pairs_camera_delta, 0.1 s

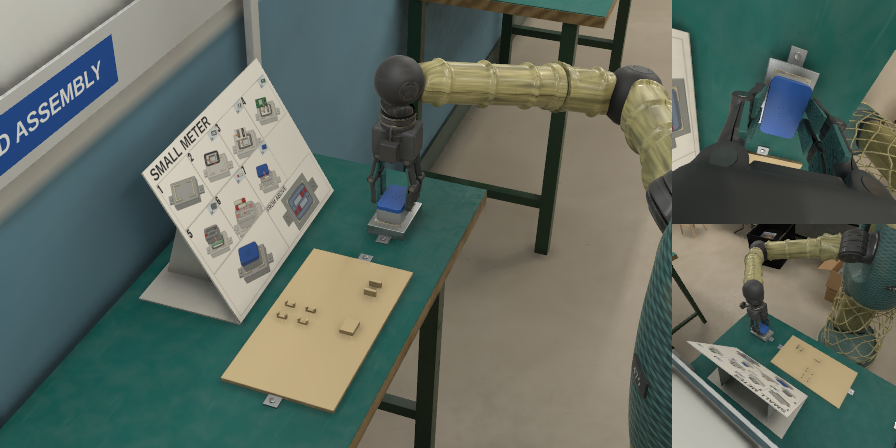R 109 -58 1920, 1 81 59, 92 22 -32, 53. Camera 1936, -1 -81 -58

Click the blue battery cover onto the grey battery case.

position x=+0 y=+1 z=+0 rotation rx=-0.2 ry=+0.1 rz=+0.0 grip=+7
